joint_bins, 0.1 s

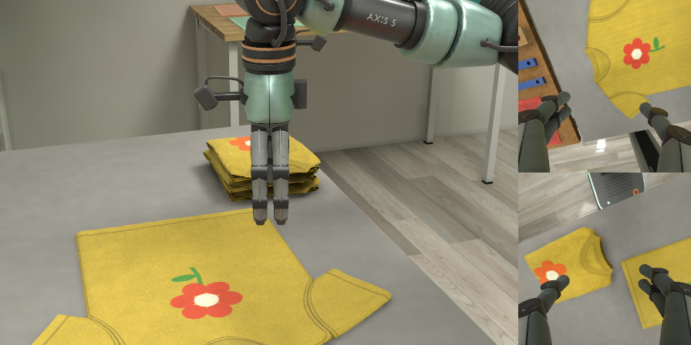R joints 5 3 105 3 -110 -73, 437 -253 981, 0 0 -100, 28 96 0, 99, tips 0 -59 146, 12 56 147, -12 56 147. L joints 33 -6 74 -5 -107 76, 583 193 1027, 0 0 -100, -28 -96 0, 98, tips 0 59 146, 12 -56 147, -12 -56 147. Torso joints 901. Base. Camera 803 951 1379, -24 -89 -39, -96 27 -1

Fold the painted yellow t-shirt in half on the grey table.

132 125 121 124 131 140 167 128 130 128 128 124 128 128 124 128 126 128 127 128 131 115 168 128 126 128 128 131 128 128 131 128 128 128 128 128
